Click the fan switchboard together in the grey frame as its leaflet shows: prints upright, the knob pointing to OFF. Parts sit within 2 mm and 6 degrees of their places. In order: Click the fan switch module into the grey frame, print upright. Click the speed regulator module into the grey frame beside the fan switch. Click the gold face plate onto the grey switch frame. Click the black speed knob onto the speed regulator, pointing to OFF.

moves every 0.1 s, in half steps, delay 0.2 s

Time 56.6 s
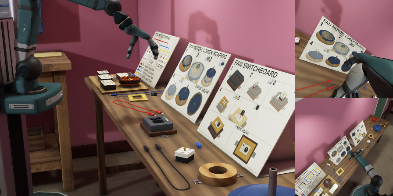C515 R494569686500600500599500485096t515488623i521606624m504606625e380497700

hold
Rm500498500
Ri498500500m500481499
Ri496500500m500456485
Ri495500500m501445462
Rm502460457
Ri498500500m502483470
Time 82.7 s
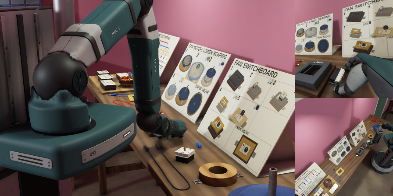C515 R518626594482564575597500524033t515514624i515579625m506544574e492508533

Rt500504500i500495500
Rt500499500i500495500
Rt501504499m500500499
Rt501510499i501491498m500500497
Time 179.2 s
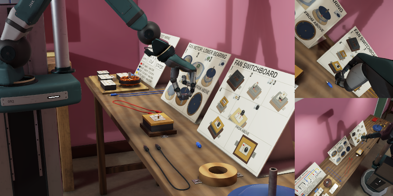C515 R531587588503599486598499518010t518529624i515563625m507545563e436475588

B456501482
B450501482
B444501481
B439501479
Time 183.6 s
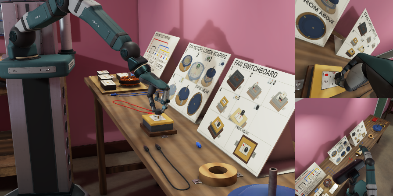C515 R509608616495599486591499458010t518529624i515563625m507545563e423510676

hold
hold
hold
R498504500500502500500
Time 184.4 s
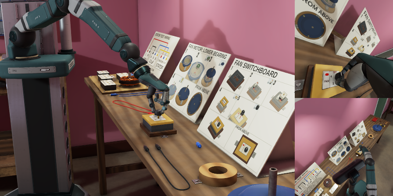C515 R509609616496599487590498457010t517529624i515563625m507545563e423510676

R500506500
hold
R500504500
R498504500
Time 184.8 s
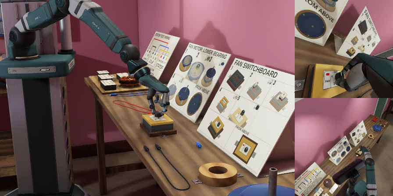C515 R509610616496599487590498457010t517529624i515563625m507545563e423511676

R498504500t503539481
R500502500
hold
hold
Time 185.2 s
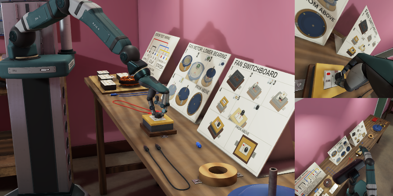C515 R509611616496599487590498457010t517529624i515563625m507545563e423512675

hold
R498500500
R500502500
R500504500t502539481
R500506500
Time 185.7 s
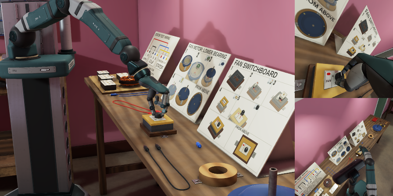C515 R509611616496599487590498457010t517529624i515563625m507545563e423512675

R498508500
R498510498
R498512498
R498516498
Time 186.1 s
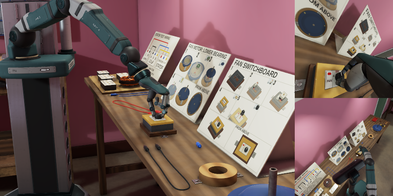C515 R509612616496599487590498457010t516529624i515563625m507545563e423512675

R498520498
R498522498
R496522496
hold
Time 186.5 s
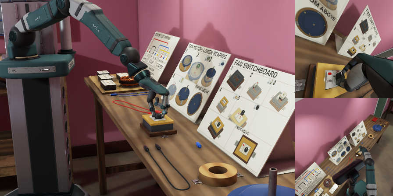C515 R509613616496599487590498457010t515529624i515563625m507545563e424513675

hold
hold
R498508496
R498500498
R498498498
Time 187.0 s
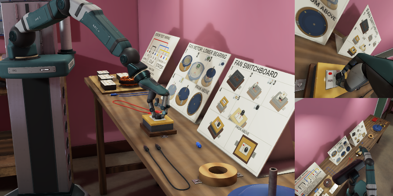C515 R509613616496599487590497457010t515529624i515563625m507545563e424513675

R498496498
R498496498
R498496498
hold
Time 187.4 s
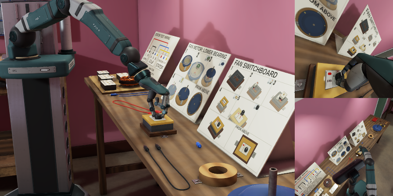C515 R509612616496599487590498457010t516529624i515563625m507545563e423512675

hold
R498496498504506498500
R498498498508512496500
R498498496508514494500
R498500496508512496500
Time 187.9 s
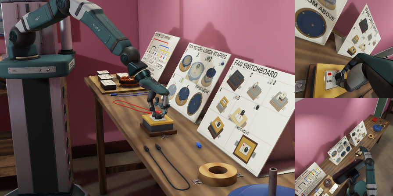C515 R509612616496599488589498455010t516529624i515563625m507545563e423512675

R498500498504508498500
hold
hold
R498500496504506498500
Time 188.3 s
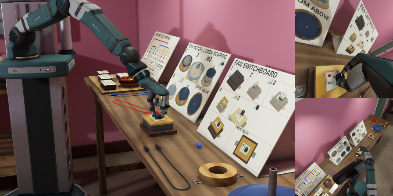C515 R509612617499600494585498448010t514529624i515563625m507545563e423513675

R498500496506510498500
R498500496506510496500
R498500496506510496500
hold
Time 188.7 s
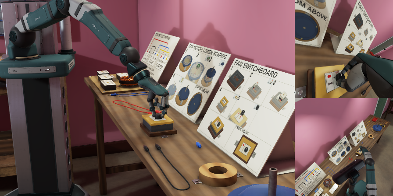C515 R509612617500600496583498444010t513529624i515563625m507545563e423513675

hold
hold
Rt503521493i503480493
Rt499500500i500499500
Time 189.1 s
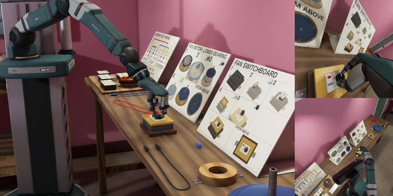C515 R509612617501600498581498442010t513529624i515563625m507545563e423513675

Rt500498500i500502500
Rt500497500i500504500
Rt501494500i500508500m500500502
Rt502494500i500508500m500499506
Rt502497500i500504500
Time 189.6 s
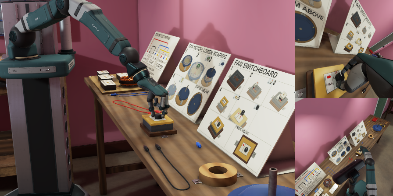C515 R509612616501600499581498442015t512525624i515566625m507545563e423513674

Rt502500500m500500506
R500492500t501489500i500511500m499500506
R500480500t501483500i500517500
R498460502t500485500
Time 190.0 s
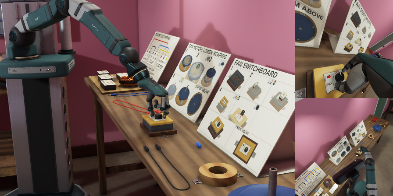C515 R509612616501600499581498441022t515521624i515572625m507544570e423513674

R494436504m500500501
R486422510
R478416516
R476422518
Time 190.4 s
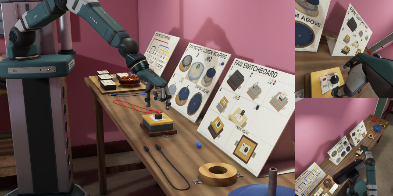C515 R508602617501600498581498441047t515505624i515589625m506544574e421507676

R478432516
R484454510
R492480504
R498496500
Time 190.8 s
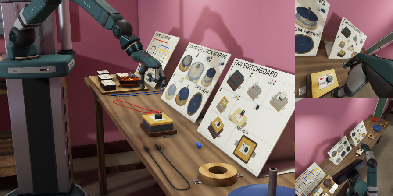C515 R504586620502600498581498441047t515504624i515589625m506544574e415495681

hold
hold
hold
hold
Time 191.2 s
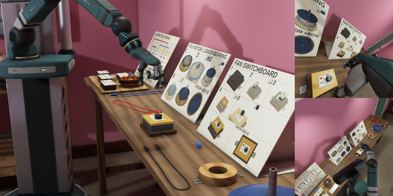C515 R503585620501600498581498441047t515504624i515589625m506544574e413493682

hold
hold
hold
hold
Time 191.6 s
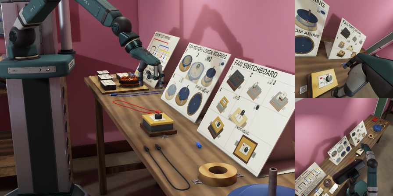C515 R503585620501600499581498441047t515504624i515589625m506544574e413493682

hold
hold
hold
hold
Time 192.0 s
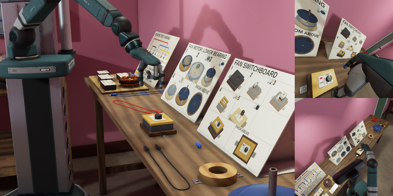C515 R503585620501600499581498441047t515504624i515589625m506544574e413493682

done
